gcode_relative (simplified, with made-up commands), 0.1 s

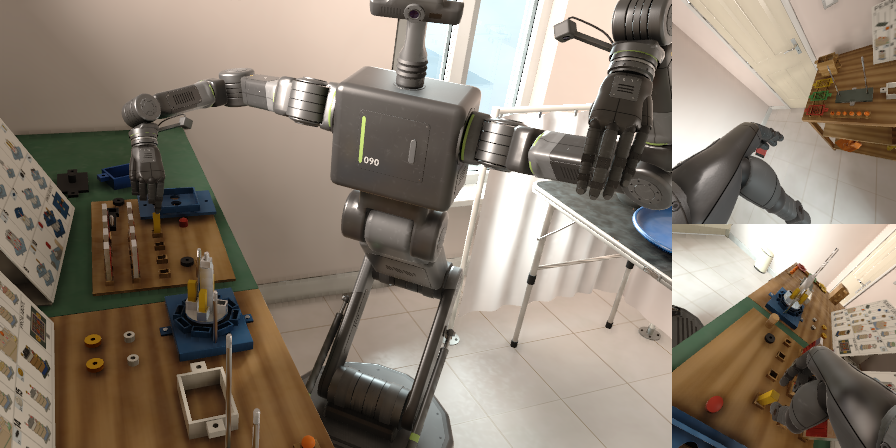R 229 -513 93, 1 0 -100, 73 69 1, 14, tips 15 26 124, 15 67 125, 6 44 75, -9 40 66, -21 39 59. L 418 395 478, 0 0 -100, -100 0 0, 96, tips 15 12 123, 21 -106 124, 4 -106 125, -13 -107 122, -28 -104 102. Base. Camera 1345 381 816, -82 -32 -47, -40 91 8

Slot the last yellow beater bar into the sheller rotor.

T1 G91 G1 X0.1 Y-0.4 Z-0.8 A0.0 B0.0 C0.0 S14.2
